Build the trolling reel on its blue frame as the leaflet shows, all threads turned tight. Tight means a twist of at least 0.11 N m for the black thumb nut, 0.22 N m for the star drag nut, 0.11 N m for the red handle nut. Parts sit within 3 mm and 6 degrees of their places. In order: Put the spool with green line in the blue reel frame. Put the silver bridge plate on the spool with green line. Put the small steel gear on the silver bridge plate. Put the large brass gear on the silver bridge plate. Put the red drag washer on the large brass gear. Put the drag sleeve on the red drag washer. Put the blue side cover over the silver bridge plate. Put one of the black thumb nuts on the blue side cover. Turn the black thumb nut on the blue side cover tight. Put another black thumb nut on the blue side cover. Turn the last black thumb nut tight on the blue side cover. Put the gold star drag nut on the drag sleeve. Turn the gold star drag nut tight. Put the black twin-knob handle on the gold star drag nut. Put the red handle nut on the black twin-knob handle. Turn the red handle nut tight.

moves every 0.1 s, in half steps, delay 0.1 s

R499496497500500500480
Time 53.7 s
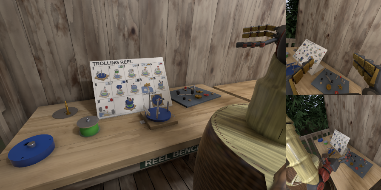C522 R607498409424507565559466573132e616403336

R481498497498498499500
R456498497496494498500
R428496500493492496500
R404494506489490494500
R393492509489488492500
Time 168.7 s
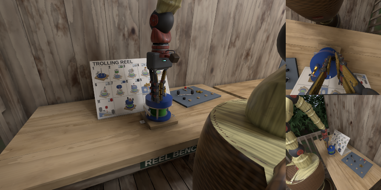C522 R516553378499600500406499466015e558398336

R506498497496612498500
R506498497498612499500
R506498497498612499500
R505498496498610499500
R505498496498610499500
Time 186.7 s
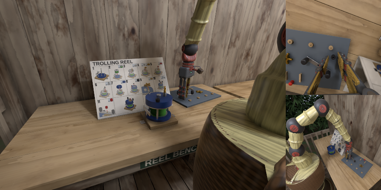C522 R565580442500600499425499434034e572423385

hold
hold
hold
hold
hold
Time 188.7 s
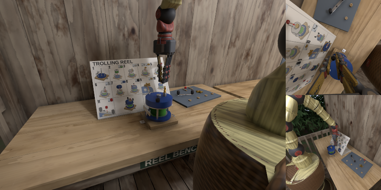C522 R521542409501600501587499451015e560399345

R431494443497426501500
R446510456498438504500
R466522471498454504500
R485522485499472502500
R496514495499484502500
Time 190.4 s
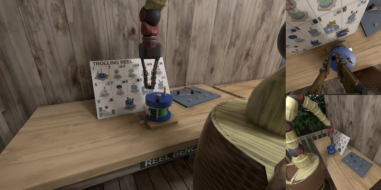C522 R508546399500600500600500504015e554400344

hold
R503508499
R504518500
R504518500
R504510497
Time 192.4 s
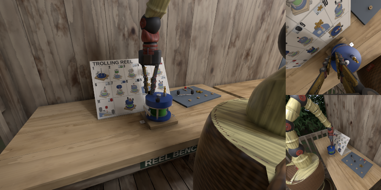C522 R508553399500600500588500452015e551403348

R504502500497612501500
R504502500497612501500
R504502500500612500500
R504502500500610500500
R504500500498610499500
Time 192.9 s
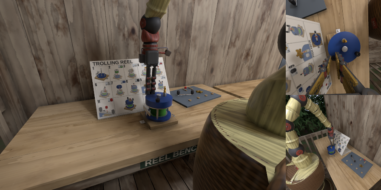C522 R508553400500600500503500400015e551403348

R505500498498612499500
R505500498498612499500
R505500498500612500500
R505500498500612500500
R505500498498610499500
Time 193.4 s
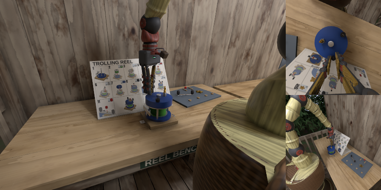C522 R508553400500600500415500448015e551403348

R506500497497610501500
R505500496499612502500
R505500496500612500500
R505500496498612499500
R505500496498612499500
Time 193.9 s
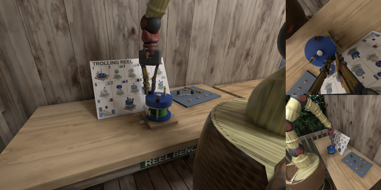C522 R509553400500600500412500547015e551403348

R505498496498612499500
R502498496500610500500
R502498496500610500500
R502498496498612499500
R502498496497612501511
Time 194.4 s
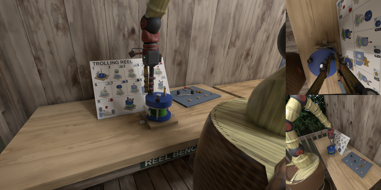C522 R509553399501600500496500600015e551403348

R502498496499612502500
R501498498500604500500
R501498498498564499500
hold
R503498499500504500500
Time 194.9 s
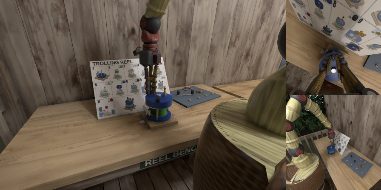C522 R508553399500600500562500579023e551403348

hold
hold
hold
R503496499499454502500
R503496499500406500500
R504496500502390501500
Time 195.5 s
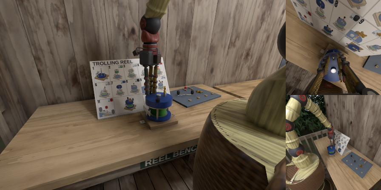C522 R508553399500600499542500591027e551403348

R504498500502390501500
R504498500500390500500
R503496499500390500500
R503496499500390500500
R503498499500390500500
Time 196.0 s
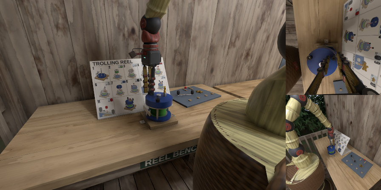C522 R509553399500600500443500582027e551403347

R502498501499390502500
R502496501499390502500
R504496500502390501500
R504498500502390501500
R503498499500390500500
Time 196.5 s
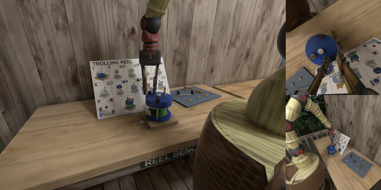C522 R509553399500600500400500492027e551403348

R502496501500390500500
R502496501502390501500
R503498499502390501500
R503498499500390500500
R503496499500390500500
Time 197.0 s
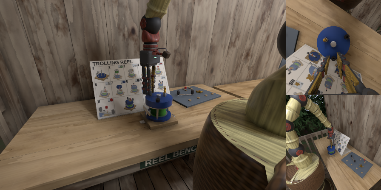C522 R509553399500600500457500410027e551404348

R503496499502390501500
R501496498502388501500
R501496498500388500500
R503498499500390500500
R503498499502390501500
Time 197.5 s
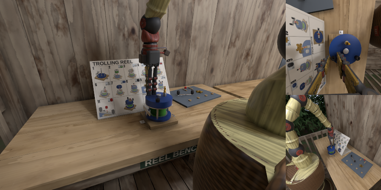C522 R508553399500600499557499418027e551404348

R503496499502390501500
R503496499500390500500
R503498499500390500481
R503498499499390502500
R503496499499398502500
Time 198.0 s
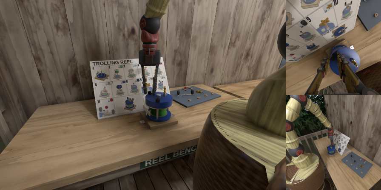C522 R508553399501600500600499508027e551404348

R503496499502436501500
hold
hold
hold
hold
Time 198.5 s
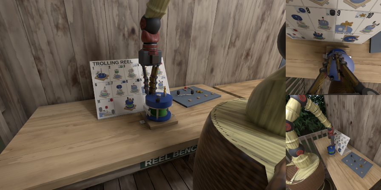C522 R508553399500600500589500545016e551404347

hold
R503496499500546500500
R503496499498592499500
R503496499498608499500
R503496499500610500500
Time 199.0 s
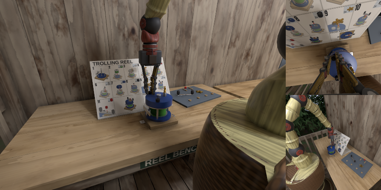C522 R508553399501600500600499502015e551404347

R504496500500610500500
R504496500500610500500
R504496500500610500500
R504496500499610502500
R504496500499610502500
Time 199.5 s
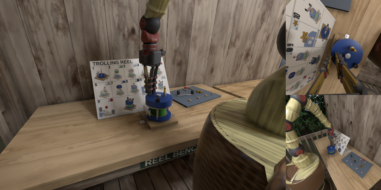C522 R508553400500600500552500415015e551404347

R505496498498610499500
R505496498498610499500
R505496498498610499500
R505496498498610499500
R505496498498610499500
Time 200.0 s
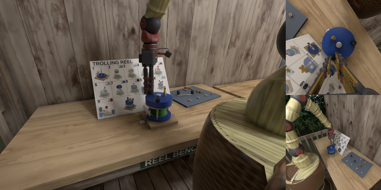C522 R508553400500600500453500412015e551404347

R504496497498610499500
R504496497497610501500
R505496496499610502500
R505496496500610500500
R504496497498610499500
